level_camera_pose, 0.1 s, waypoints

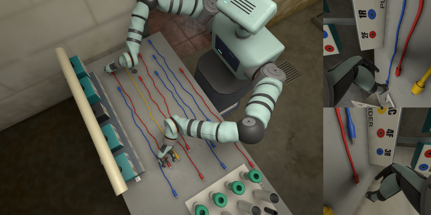R -313 843 551, -39 70 60, -84 0 -54, 25, tips 13 13 105, 13 64 105, 5 37 63. L 17 843 23, 38 70 -61, 85 0 52, 25, tips 13 -13 105, 13 -64 105, 5 -37 63. Base. Camera 912, -2 94 34, 100 2 0
R422711388461570560416500446025t500500500i500500500m500500500 L504711256538570439585500552025t500500500i500500500m500500500 B500500500

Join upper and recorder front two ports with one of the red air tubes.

R422715388461570560416500445015t500509500i500495500 L505715256537570439585500552013t500491500i500507500 B501500500
